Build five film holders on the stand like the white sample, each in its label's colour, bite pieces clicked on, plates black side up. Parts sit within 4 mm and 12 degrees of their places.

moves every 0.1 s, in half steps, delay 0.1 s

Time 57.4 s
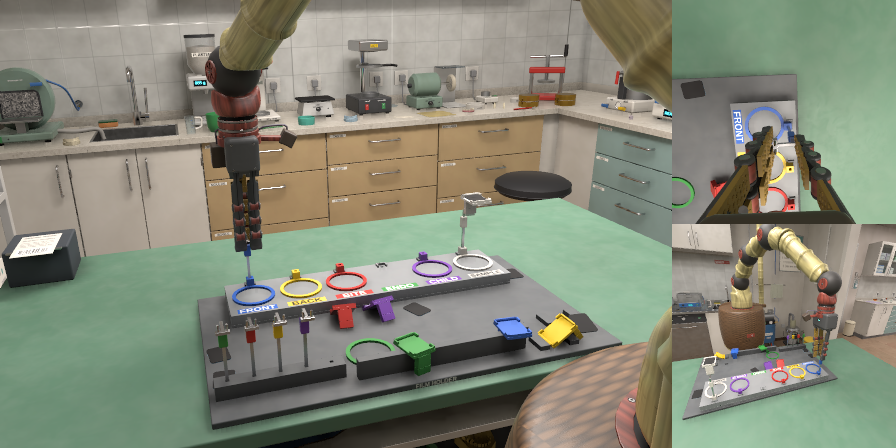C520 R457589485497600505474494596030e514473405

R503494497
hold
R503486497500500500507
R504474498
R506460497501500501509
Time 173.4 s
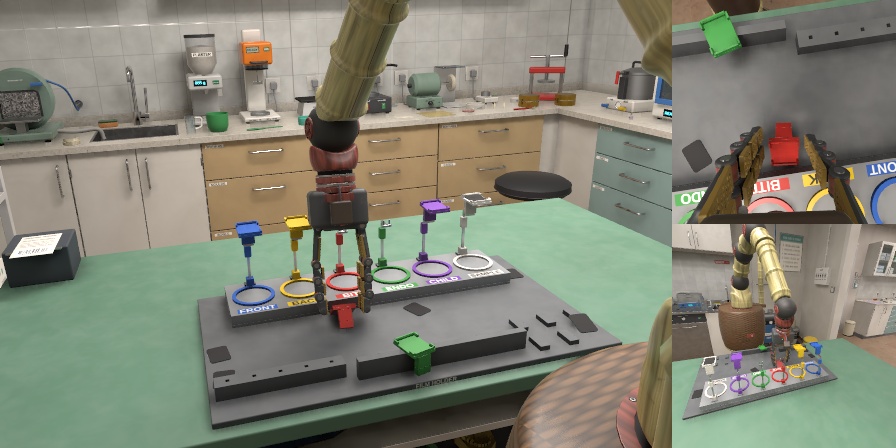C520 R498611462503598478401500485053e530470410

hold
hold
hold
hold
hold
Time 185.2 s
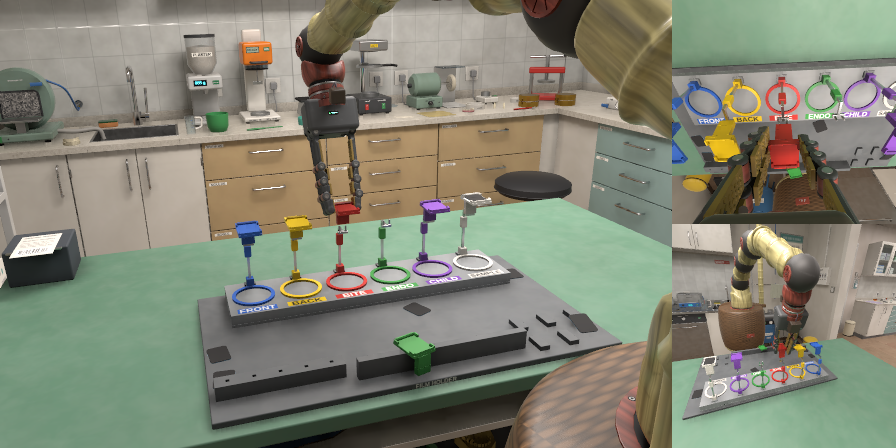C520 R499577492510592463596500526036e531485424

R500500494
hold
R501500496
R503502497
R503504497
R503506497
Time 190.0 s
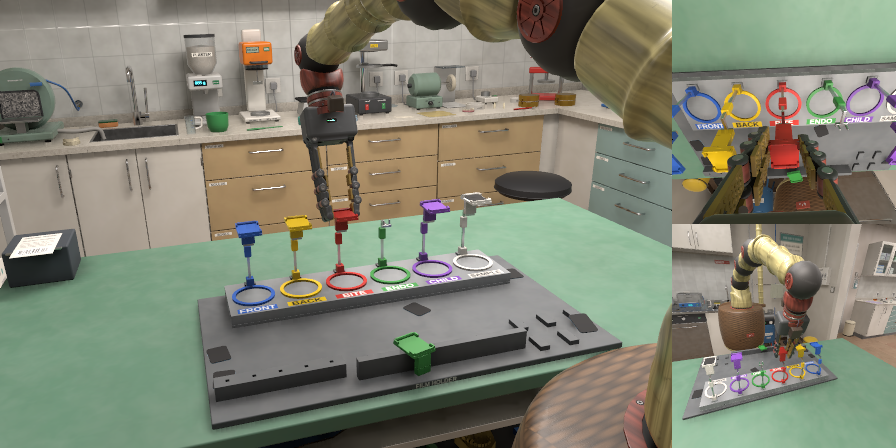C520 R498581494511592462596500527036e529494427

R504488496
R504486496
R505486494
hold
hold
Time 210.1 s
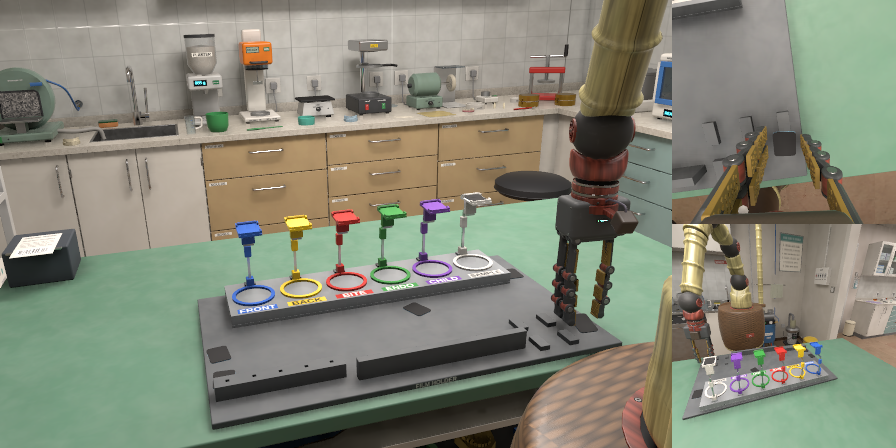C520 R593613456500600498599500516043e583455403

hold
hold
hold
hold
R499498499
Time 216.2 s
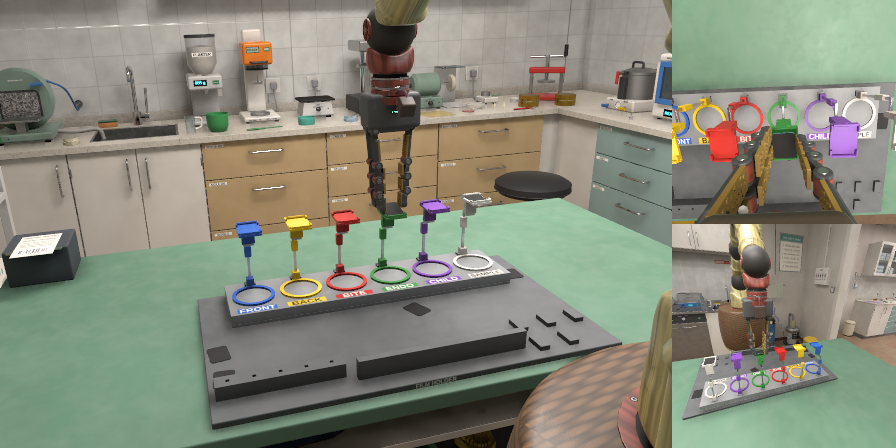C520 R520576494500600500596500527030e547454406

R503496497500500500510
R503496497500500500508
hold
hold
hold
hold
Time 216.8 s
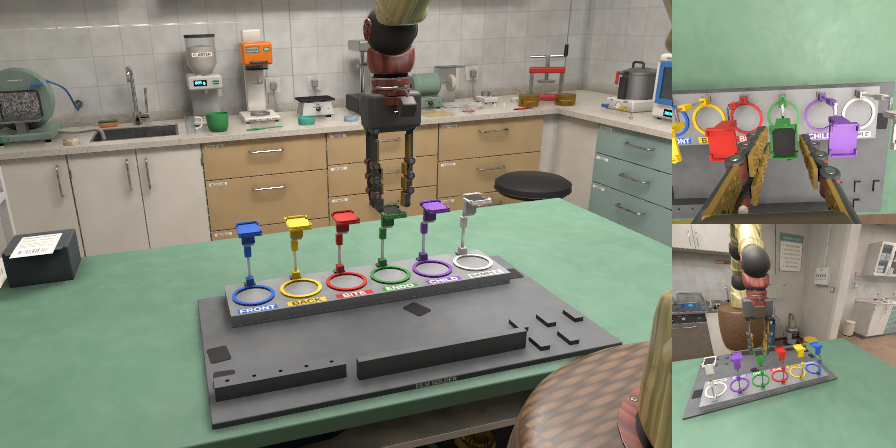C520 R520576494500600500596500527038e547454406

R501490499500500500505
R501476499
R519460504501500501484
R546448513504502501500
R576446521509502503500
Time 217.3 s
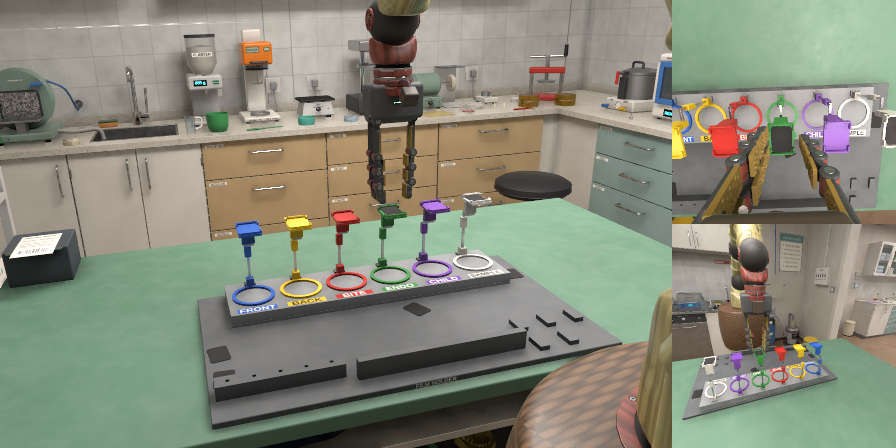C520 R524570495500600501596500526043e549451404

R596452529509504503500
R606466533509502503500
R609480536511502502500
R609494536513502501500
R607510532511504502500
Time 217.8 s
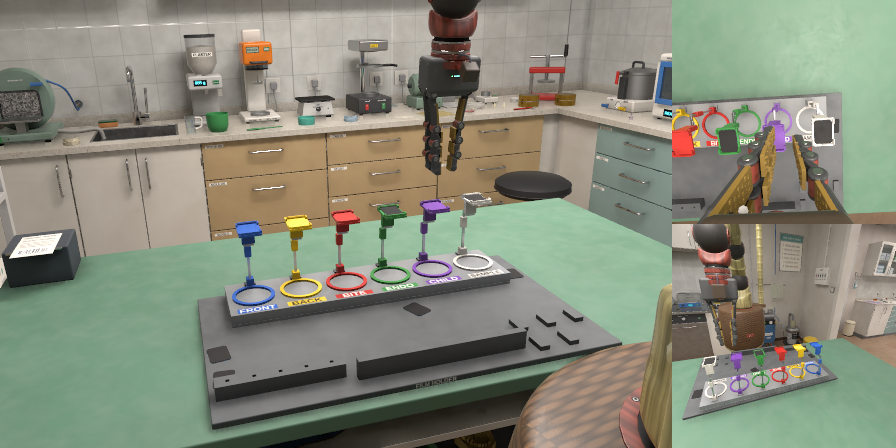C520 R547563503497600509597501525022e559447403

R600526530510504501500
R596544529510504501500
R584564527510502501500
R573578521508502500500
R557592515507502498500
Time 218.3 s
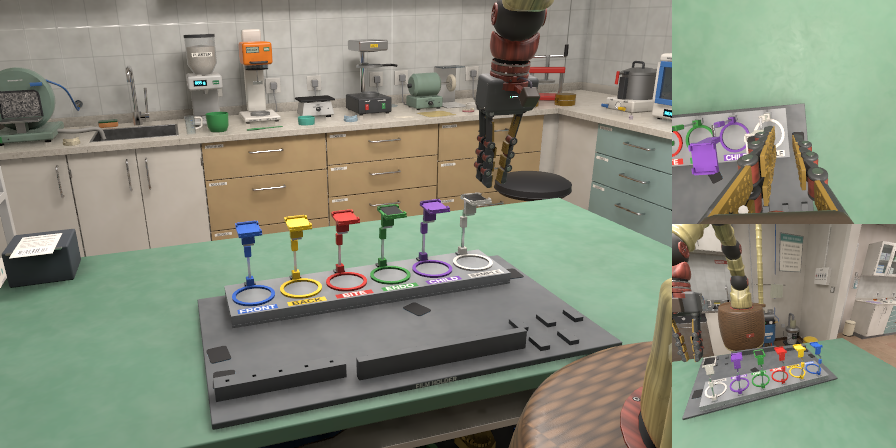C520 R571574511495598517598501522022e571452407

R543598513507502498500
R530606506506500500500
R520608502
R513602501503500500500
R504588498
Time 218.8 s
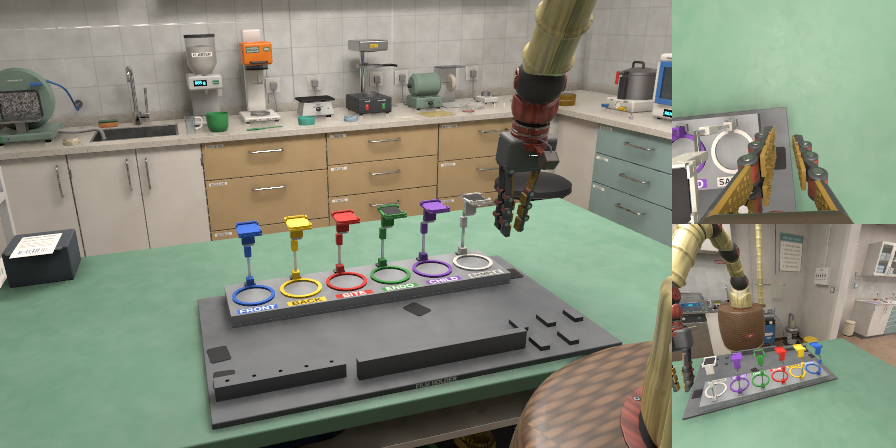C520 R581603515495598520598500521022e578469419

R500564497
R497540497
R497520494
hold
hold
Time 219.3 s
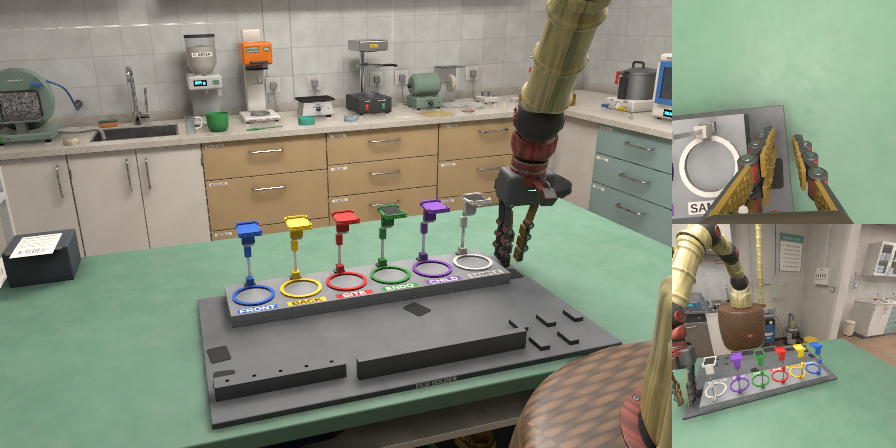C520 R582613515495598521598500521022e578475422

hold
hold
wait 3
R497496497
hold
hold
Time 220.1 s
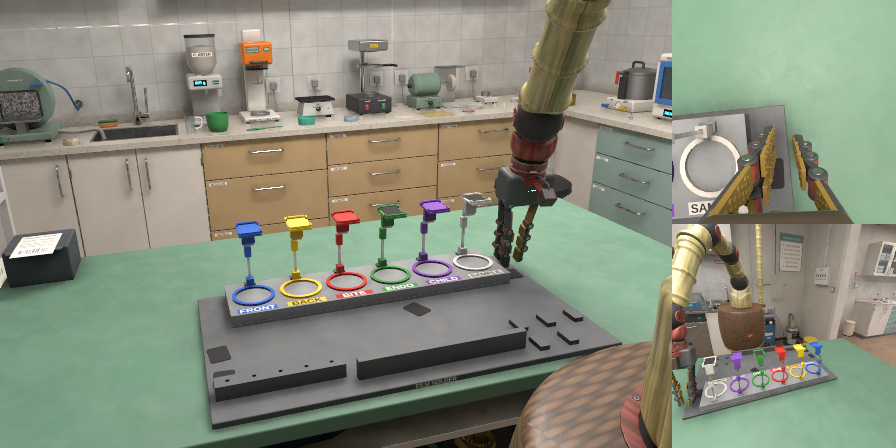C520 R581613515495598521598500521022e578475422

hold
R500498497
R500500497
R500502497
R500502497
R501500490
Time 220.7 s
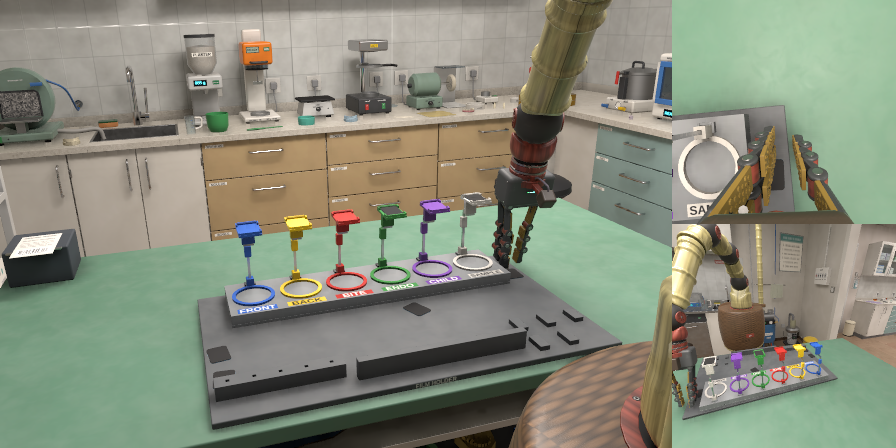C520 R581614515495598521598500521022e578476422

R502500480
R506500464
R508500453
R509500446
R510500449
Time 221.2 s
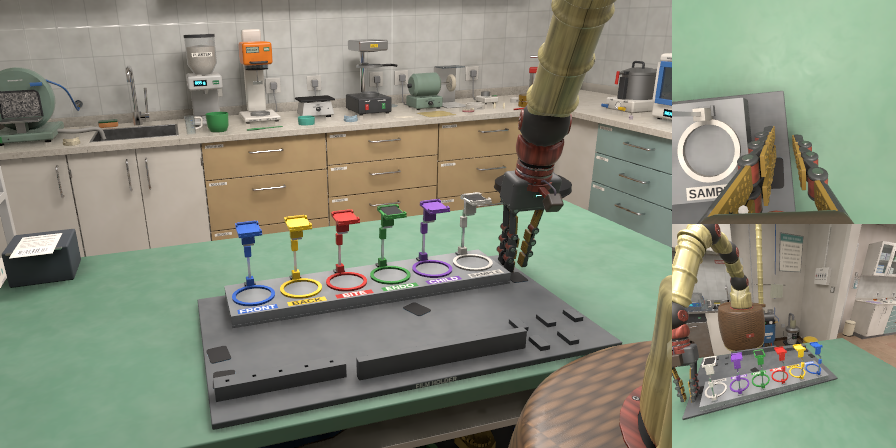C520 R583614509495598521598500521022e579473420

R513500460500506500500
R515500473500512500500
R516500477499522499500
R519500477499532499500
R517500472499540499500
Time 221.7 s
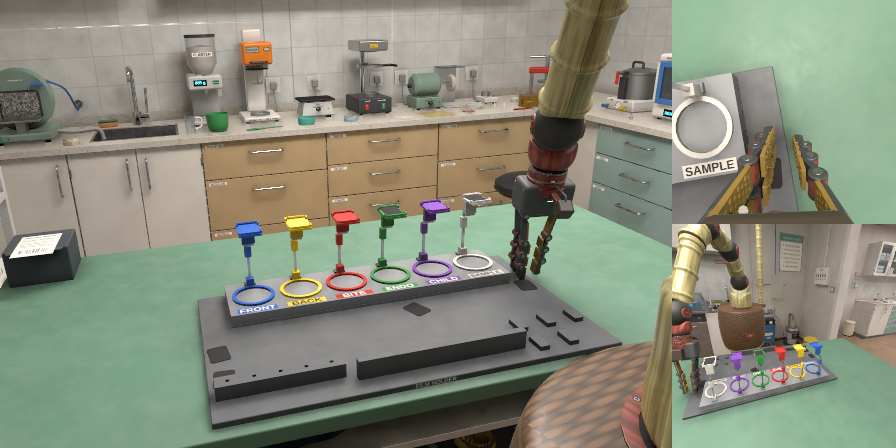C520 R587614501498598522600500507022e580468416

R516500468500544497500
R513500466500546497500
R509500464499548499500
R506500464499548499500
R503500465499548499500
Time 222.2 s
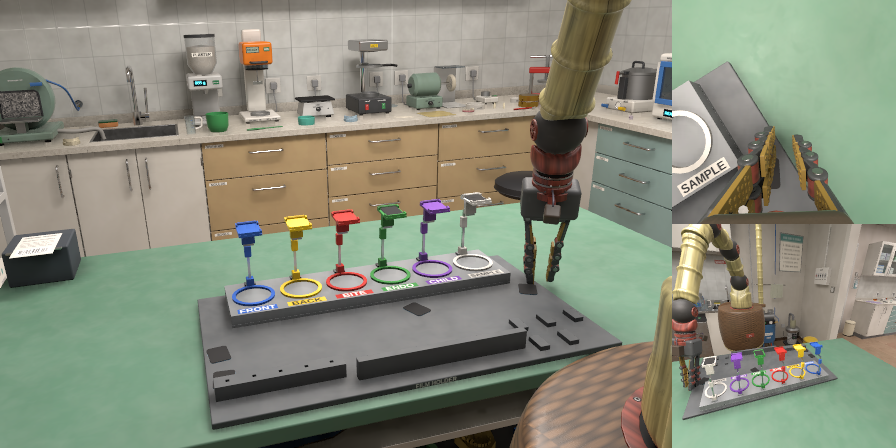C520 R590614494507598521594500467022e579465413

R502500463499548499500
R499500463499548499500
R496500463499546499500
R492500468500540500500
R493500475500530500500
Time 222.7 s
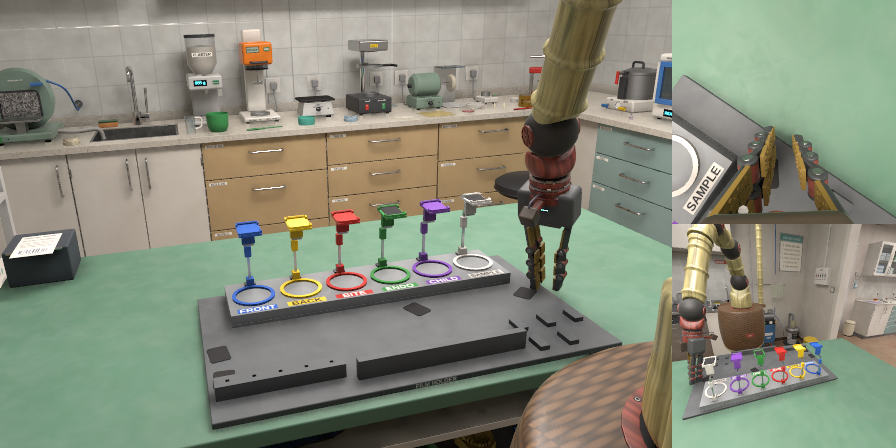C520 R590614486514598516574501433022e576464411

R494500483499520499500
R497500492499510499500
hold
R498500496
hold
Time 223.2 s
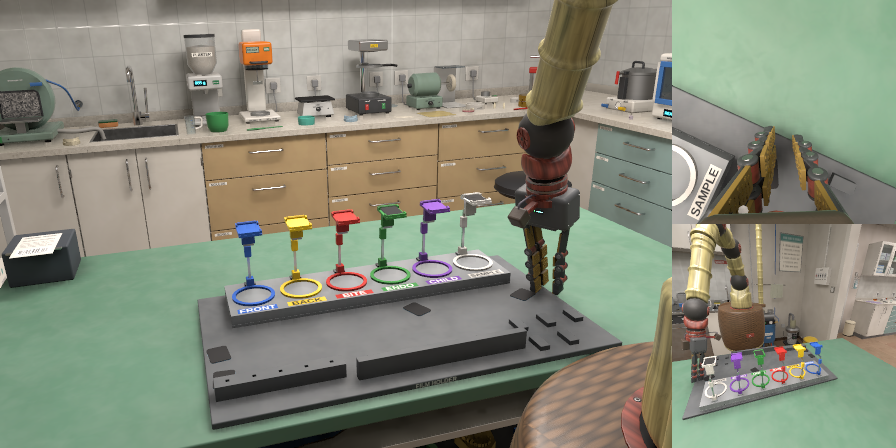C520 R589614484515598515567501426022e575464410

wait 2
R500498500
R501494501
R499486499499500501500
R488476492495500506500
R462472473482500519500
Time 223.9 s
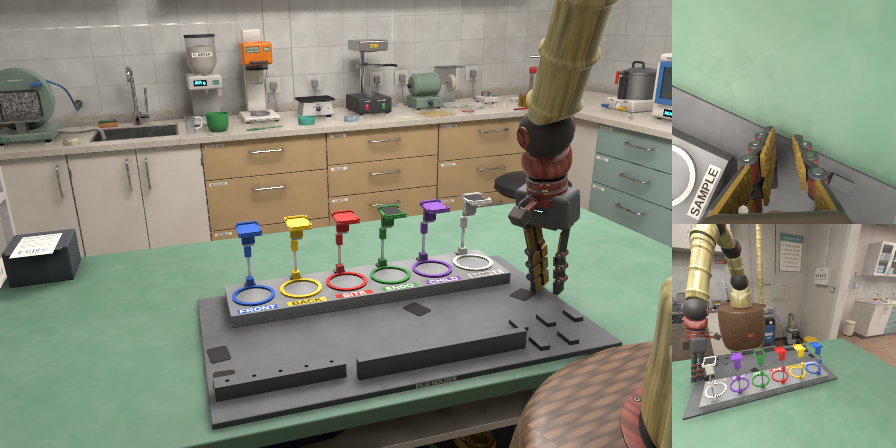C520 R589613484514598513567500426022e575462410

R437478453470498532500
R423490448465498541500
R428500452466500539500
R452510469477500528500
R478514485
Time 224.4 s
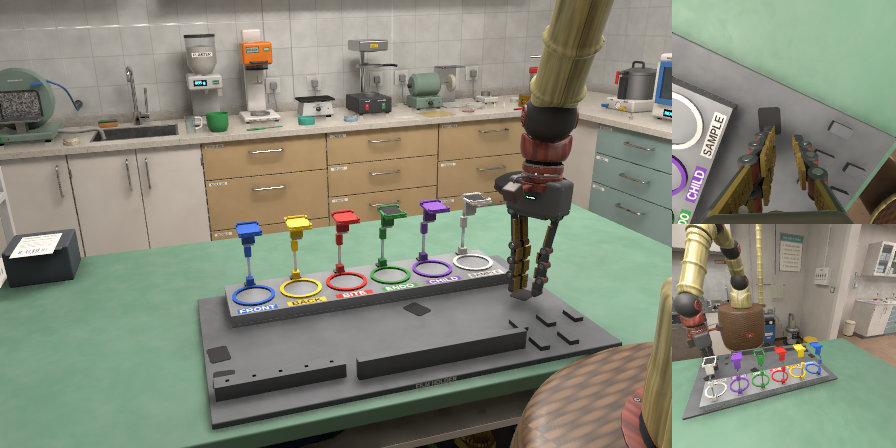C520 R574611473488599489568500426022e577464413

R493510493
Re501508517
hold
hold
hold
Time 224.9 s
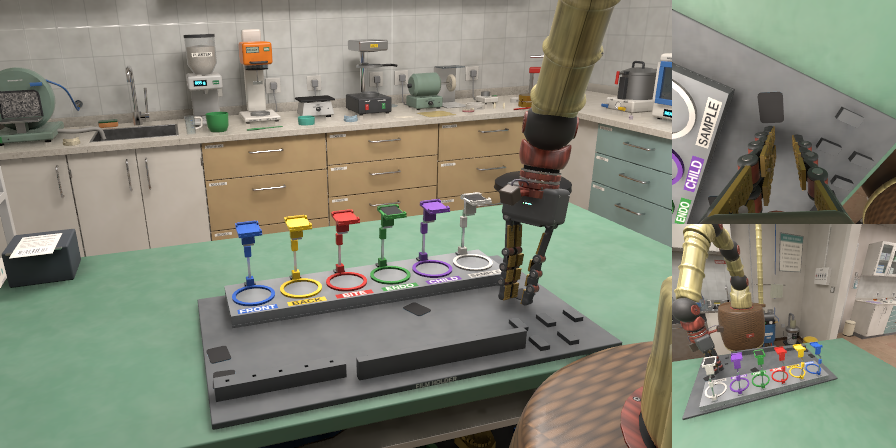C520 R573613473485598487568500427022e577465415

hold
R500500497
R501504496
R501506496
R500504497
R501500501500502500500
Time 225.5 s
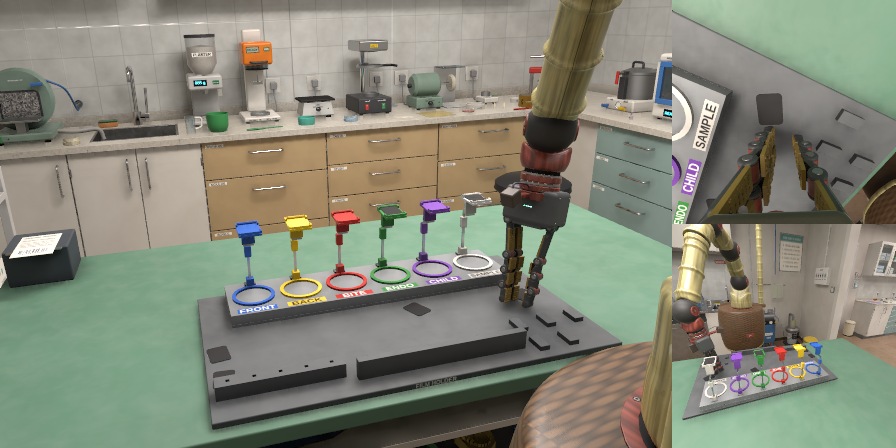C520 R573614473485598487568500427022e578466415

R504500504500504500500
R506500511500514500500
R509502517500524500500
R509502517500530500500
R510502515500530500500
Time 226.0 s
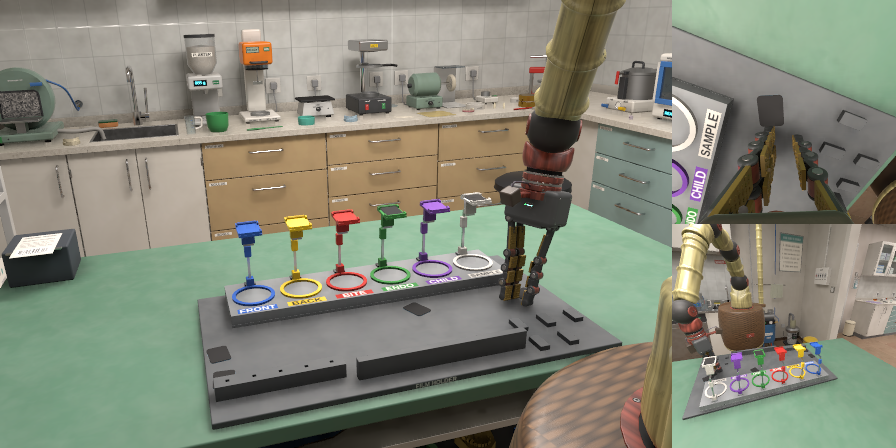C520 R574614475484598488561501421022e579467416

R509502511499524499500
R507502507499516499500
R503502503500508500500
hold
hold
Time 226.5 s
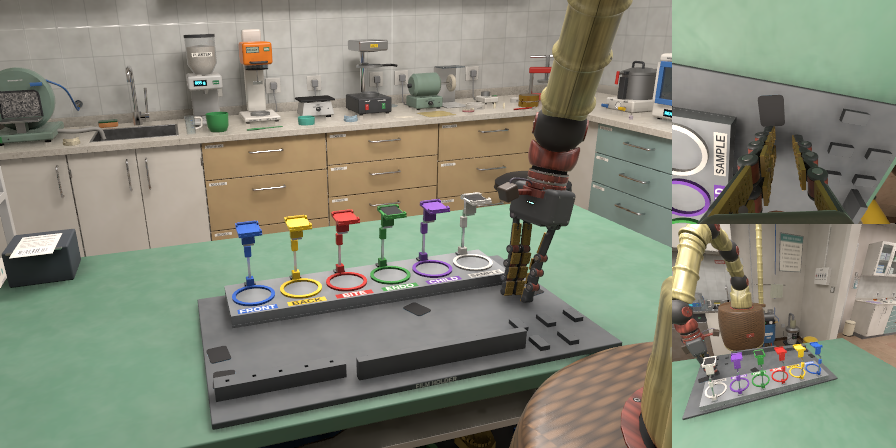C520 R575614478481598491547501412022e580468416

R501500496
hold
hold
hold
R503500494
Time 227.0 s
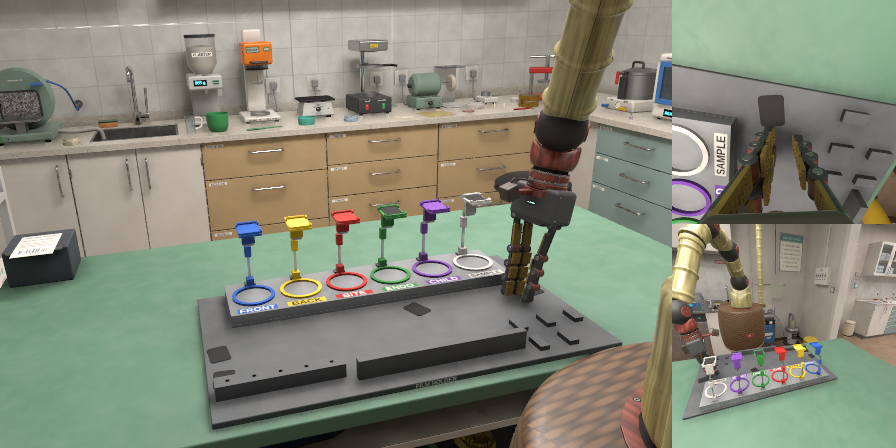C520 R575614478481598491547501412022e581467416

R507502493
R514502497
R520502502499502499500
R519500509499508499500
R512502514499516499500
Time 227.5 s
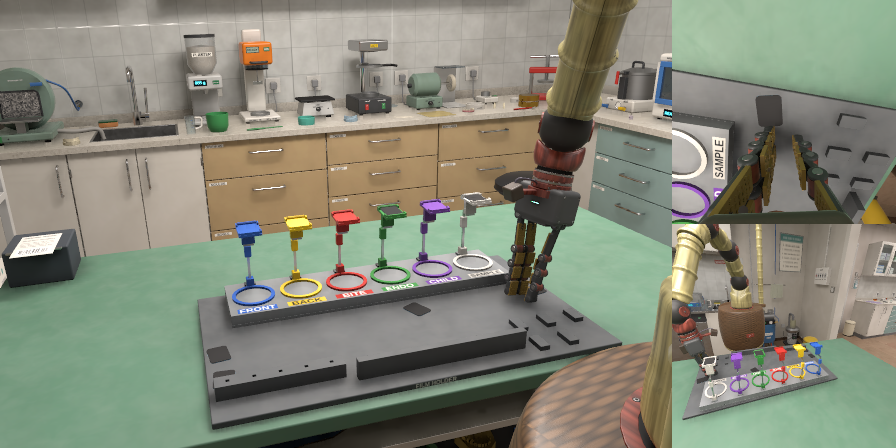C520 R578614478481598491547501412022e582468416

R510502512499520499500
R509500508500518500500
R513500504501512499500
R513500498
hold
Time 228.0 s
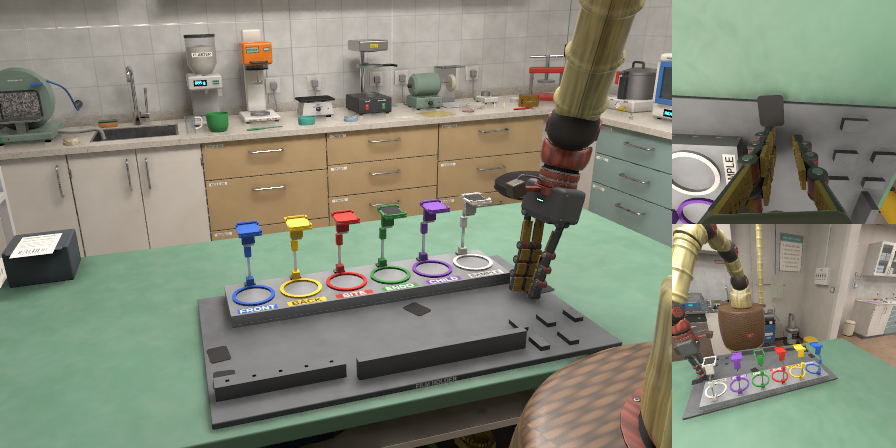C520 R581614481480598493535501406022e584468416

hold
hold
R498500496
R496496496499500501521
R500486497
R507476504497500503500
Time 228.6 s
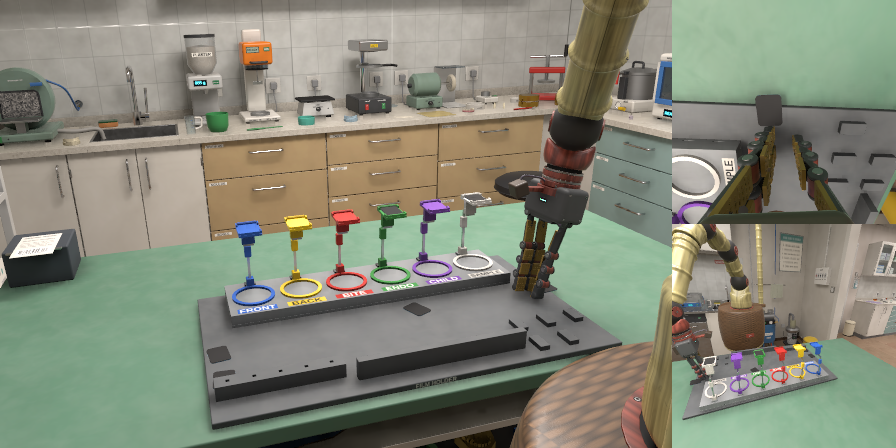C520 R581614481480598493535500406022e584468416

R535470521495502512500
R559474536492502523500
R568488541492502526500
R555500535494500521500
R526510519496500513500
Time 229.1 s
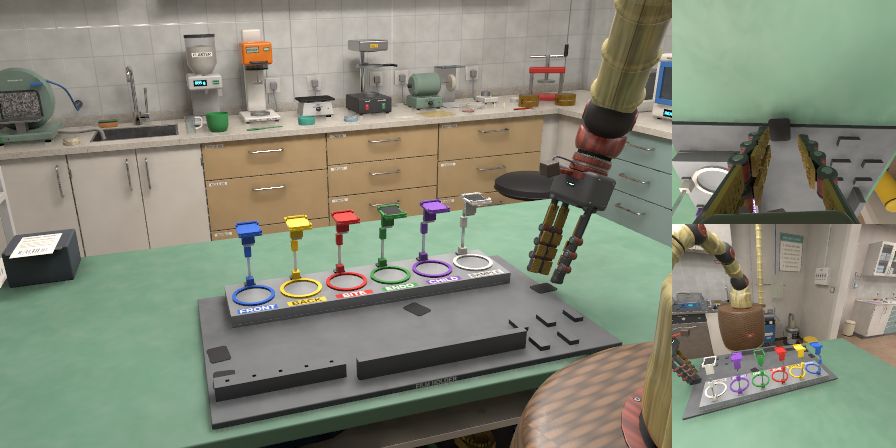C520 R594610489465593488534500406043e596477421

R503512503
R491506495500500500500
hold
hold
hold
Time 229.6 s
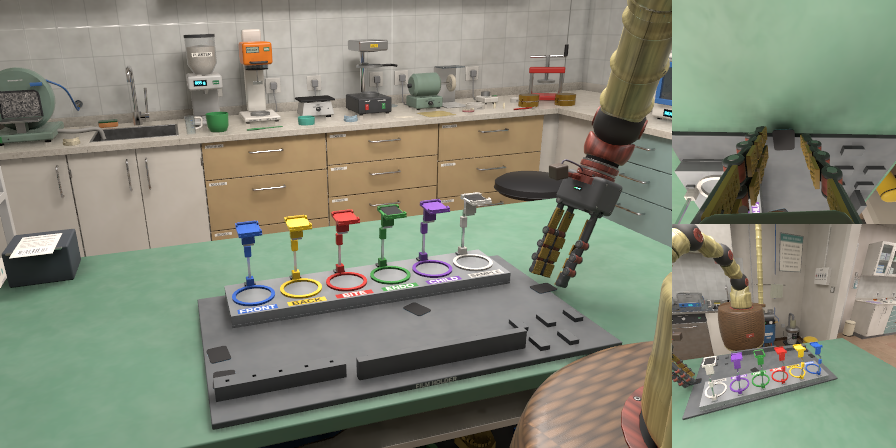C520 R594612489463592487534500406043e597480422

hold
hold
hold
R494502495
R491508495
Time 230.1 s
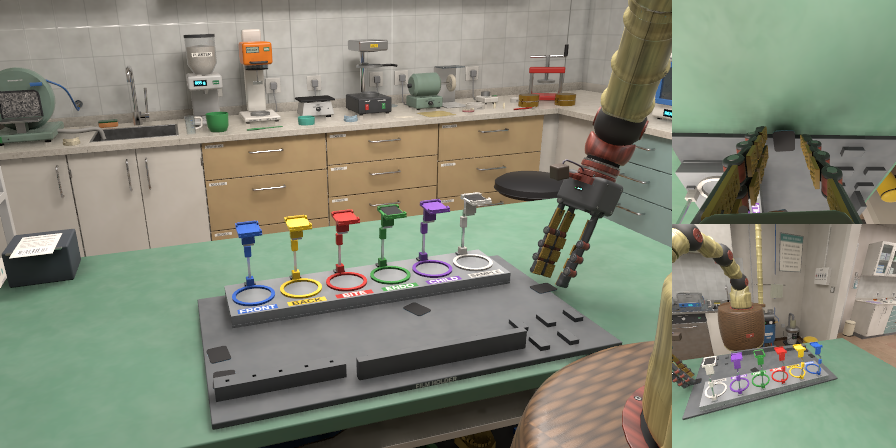C520 R594612490463592487534500406043e597480422

R491512495500498500500
R494510497501498499484
R496506496
R497502494
hold
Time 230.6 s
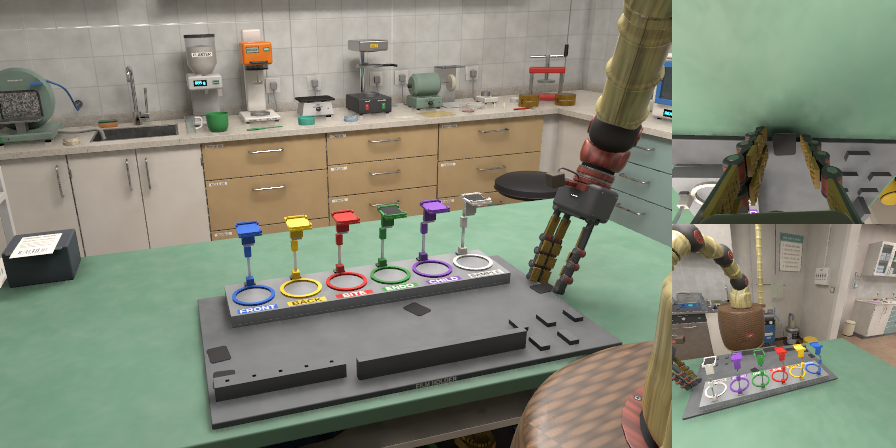C520 R592616489464592487535500406043e596481423

hold
hold
hold
hold
hold
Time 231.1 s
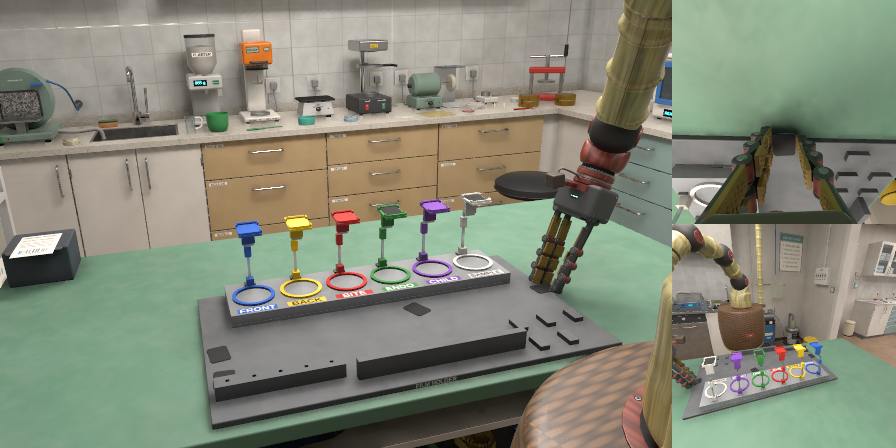C520 R592616489464592487535500406030e596481423

R500496497501500501496
hold
hold
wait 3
R496480496
R493462493499496499500
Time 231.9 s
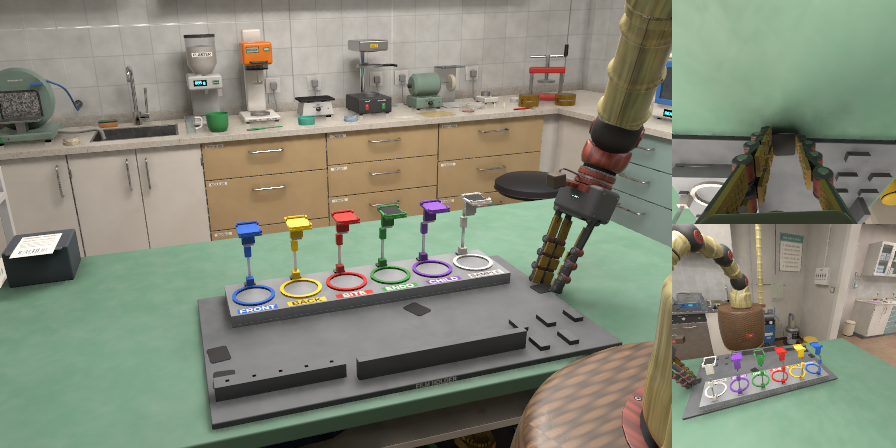C520 R593616489463592487535501406030e597481422

R481434482501480496500
R468420470503464494500
R452412469505452491500
R442416471507444490500
R436424481507440490500
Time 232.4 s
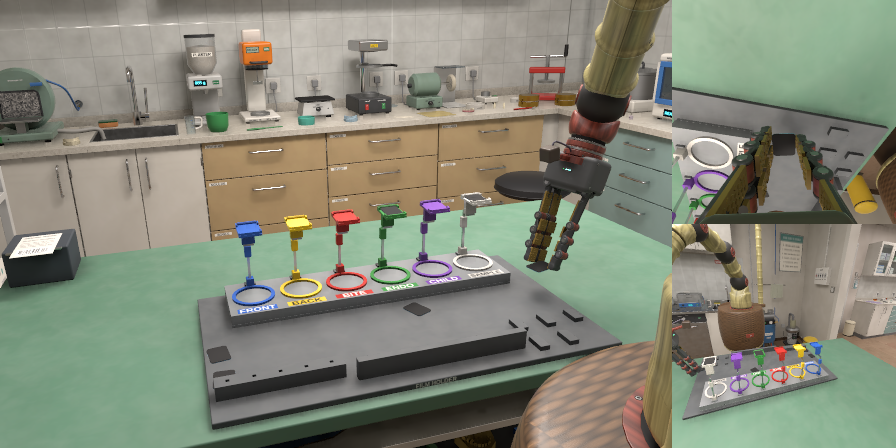C520 R587601485470594483554501416030e590469417

R435430491507440490500
R434436501507442493500
R430438508508442494500
R427442517510442495500
R423446524511440497500
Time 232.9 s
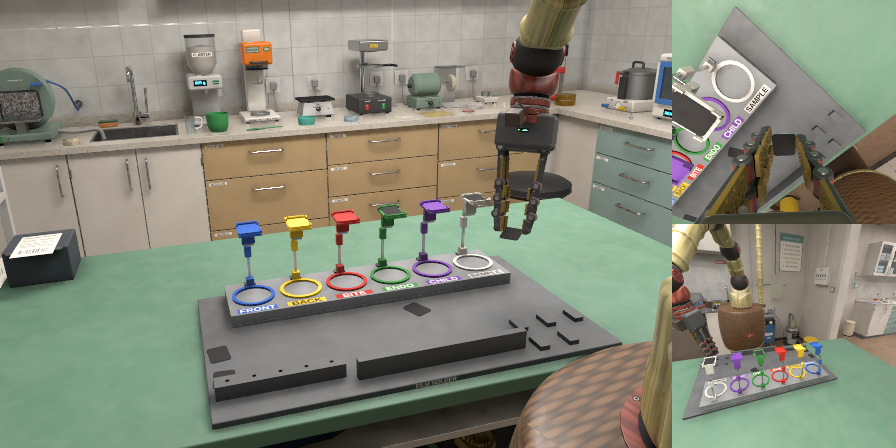C520 R568583484490597479591500458030e571456410

R420450533513440498500
R419454542513442498500
R420460551513444501500
R421470555511448502500
R435484552510456501500
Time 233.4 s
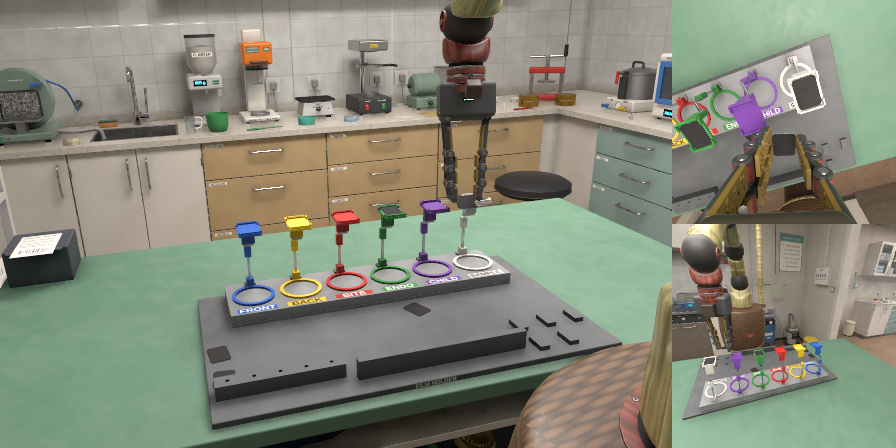C520 R548572494501599487600500508030e559456411

R452500540507468501500
R475512521504484501500
R492514506
hold
R503500494501500501500
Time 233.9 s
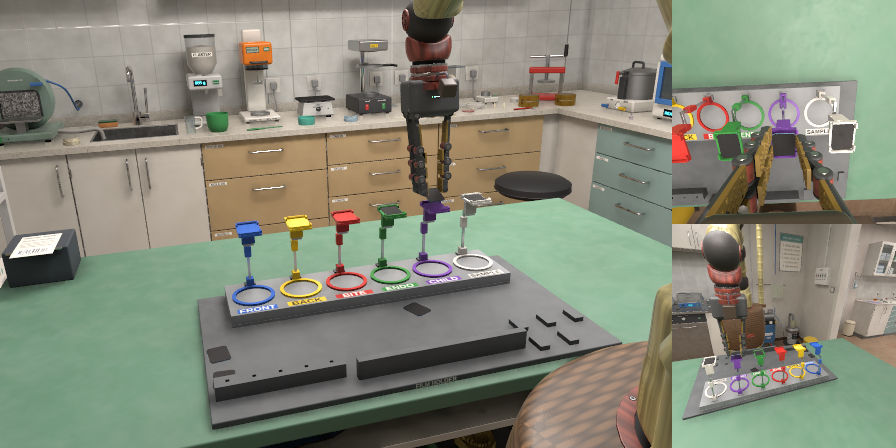C520 R539573502503600491596500526030e555460413

hold
R500498497
hold
hold
hold
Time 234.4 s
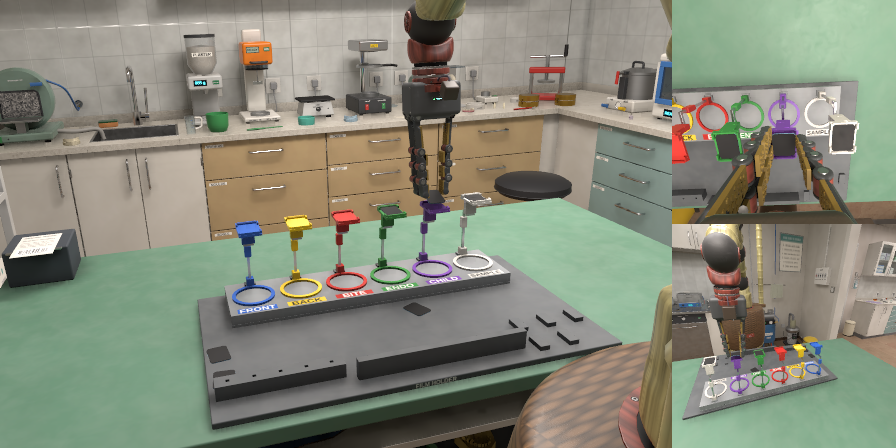C520 R540574502502600492596500526030e555460413

hold
R498498496501500499500
R497500494
R496502496
R498504496
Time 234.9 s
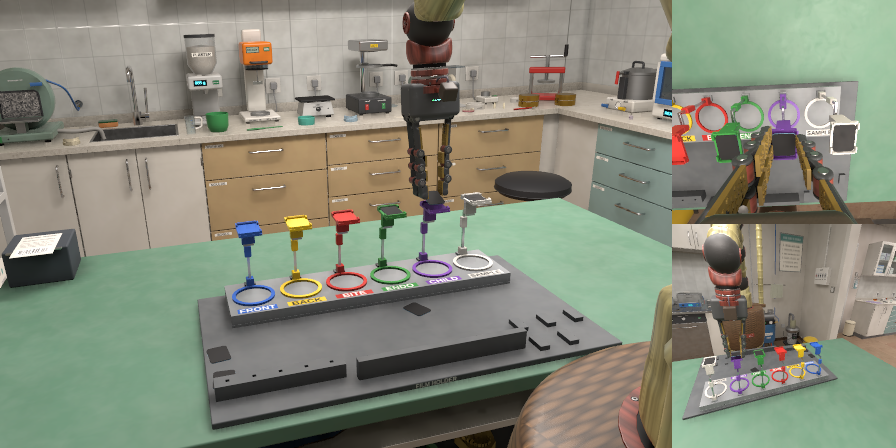C520 R539574501503600492596499526030e555459413

R501504496
R501504493
R502500489
R502498486
R502496489
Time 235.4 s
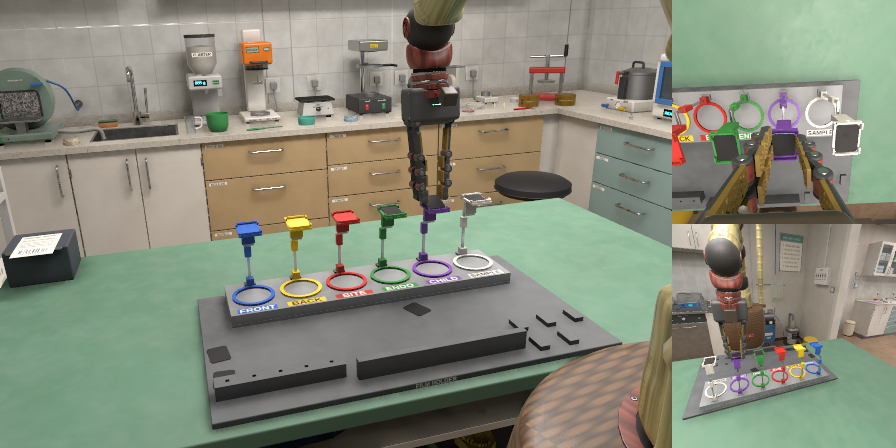C520 R540576500503600492596499526030e555459413

R501496490
hold
hold
R500496497
hold
hold
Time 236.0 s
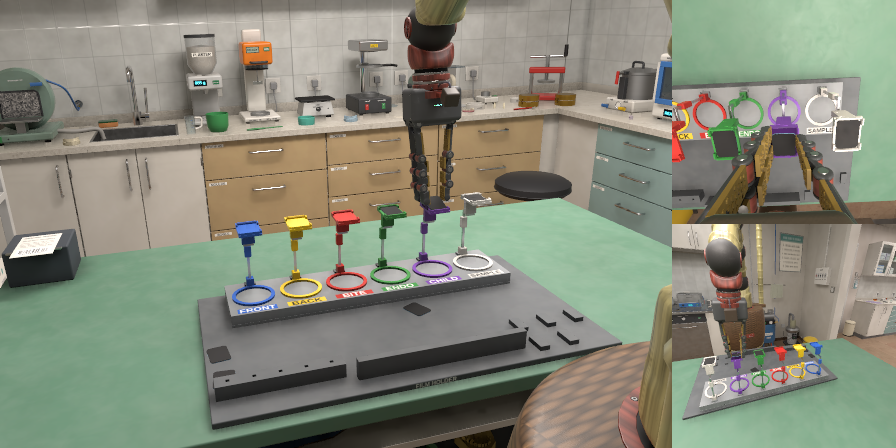C520 R540576499503600492596499526030e555459412

R500496497501500499510
R500496497501500499508
hold
hold
hold
hold
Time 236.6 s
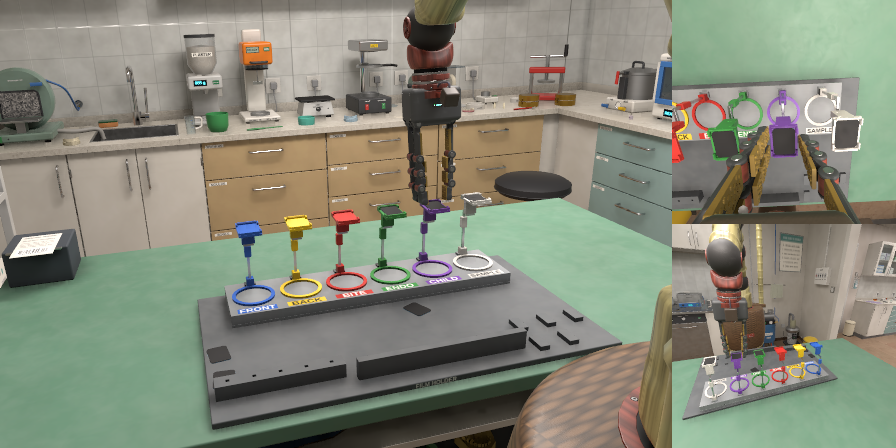C520 R540576499503600493596499526038e555458412

R500488494500500500505
R500474494500502500500
R503468476501510501484
R508478445506524503500
R510502416510540501500
R511528403514552500500
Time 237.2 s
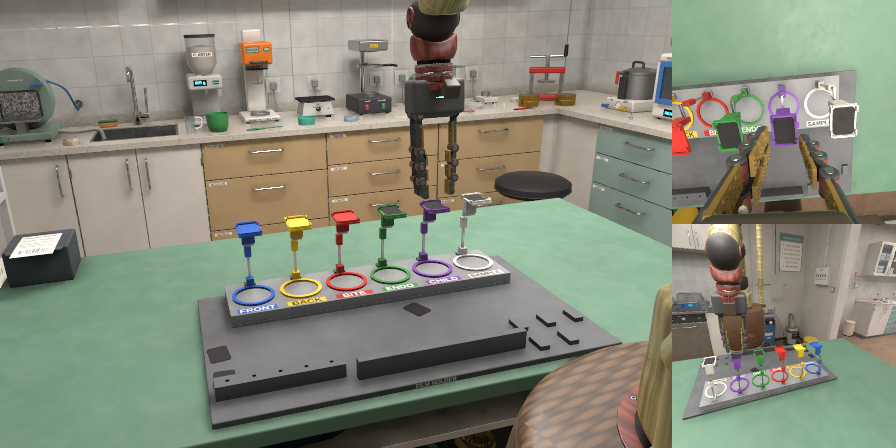C520 R541572493501600495599499516042e557450403

R505552409516560501500
R503566423515562498500
R499572442514562497500e486500492
R494576456514562494500e478514506
R491582472514562494500e471532519
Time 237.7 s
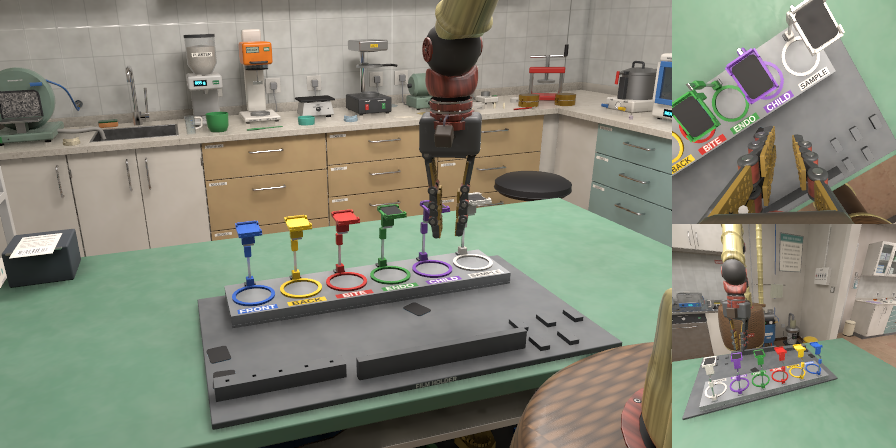C520 R542585475503600506595500469022e556445395

R488590483515562492500e464550532
R487586499514556491500
R485576513511546491500
R489562515505532494500
R495540509504516498500
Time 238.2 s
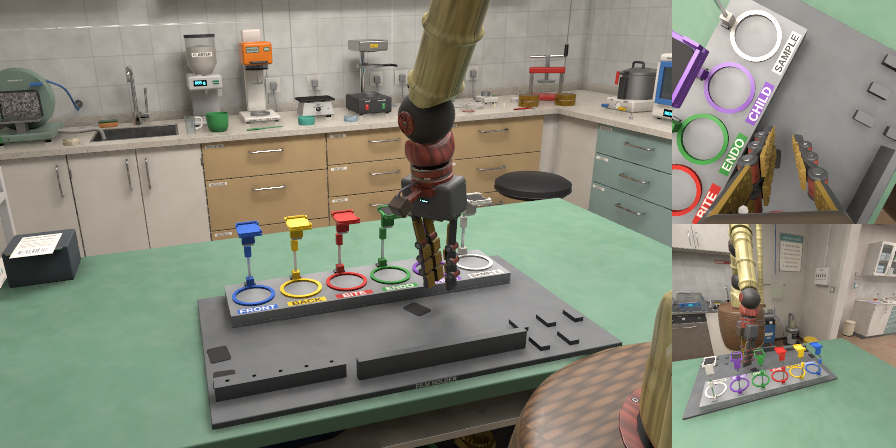C520 R539609473515598513567500426022e546459404

R501518501503506500500
R503504497
hold
hold
hold
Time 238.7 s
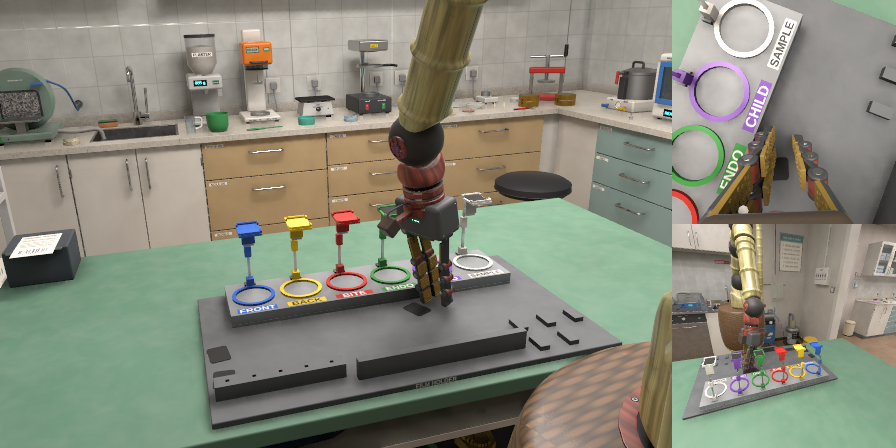C520 R538613474516598514563501423022e546461405

hold
hold
hold
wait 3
R503498500
hold
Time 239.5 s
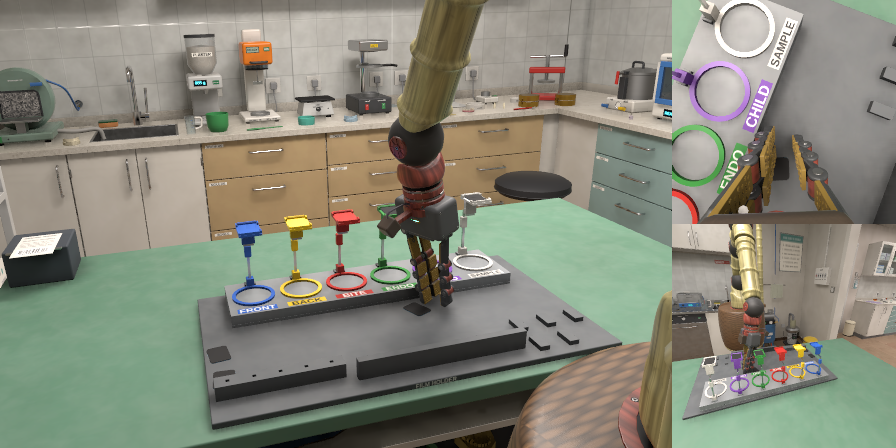C520 R538613474516598514563500423022e546461405

hold
hold
R501498499
R501500499
R501504499
R500504497
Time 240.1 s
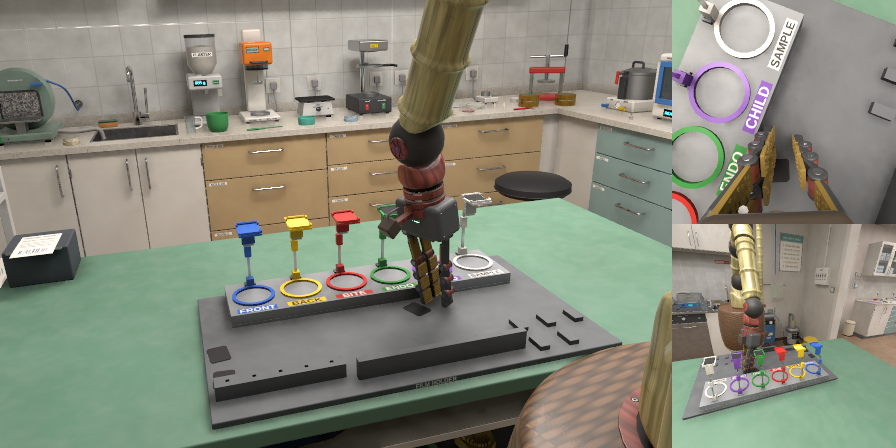C520 R538614474516598514563500423022e546462406

R497502494500498500500
R491500492500492500500
R483500489500478500500
R477500487500466500500
R475500485500458500500
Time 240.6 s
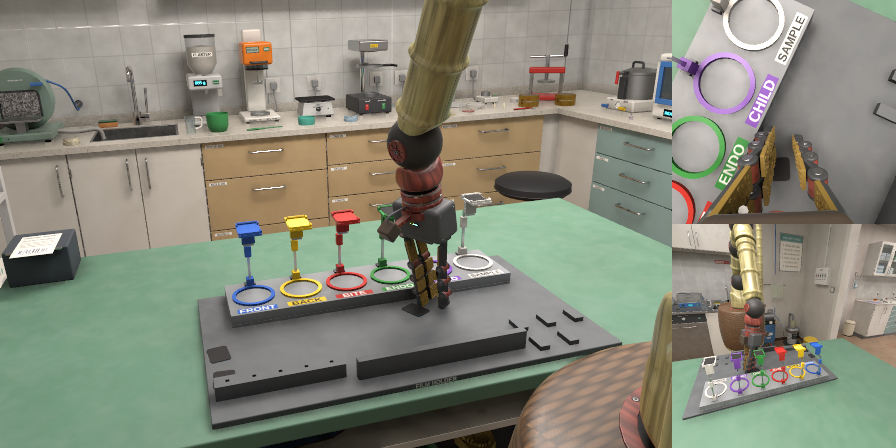C520 R536614473514598516573501431022e545461405

R475500482500458500500
R478500482500458500500
R481500482500460500500
R487500485499468499500
R490500488499478499500
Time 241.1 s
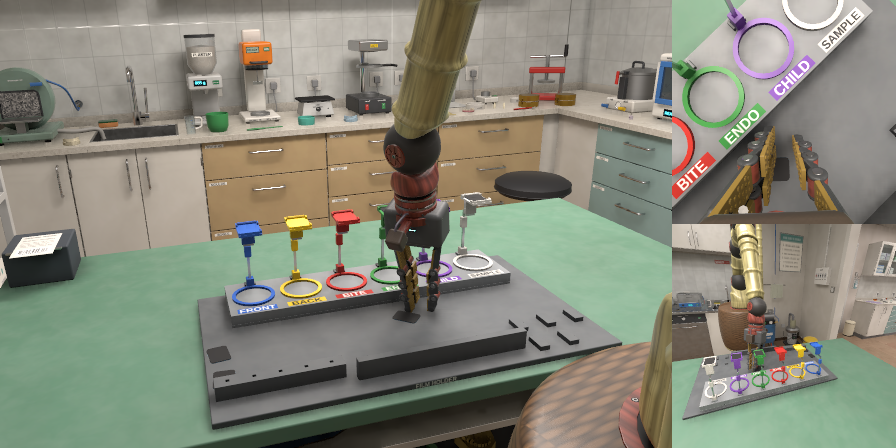C520 R530614470508598520592501460022e544459402

hold
hold
R500500497499500501500
hold
hold
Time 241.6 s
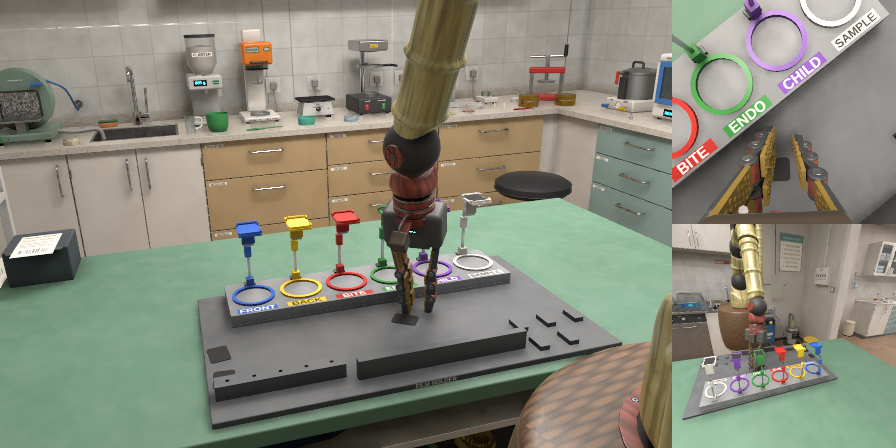C520 R529614469507598520593501464022e543458402

R503500497
hold
R503498497
R503496500
R503492503500498500500
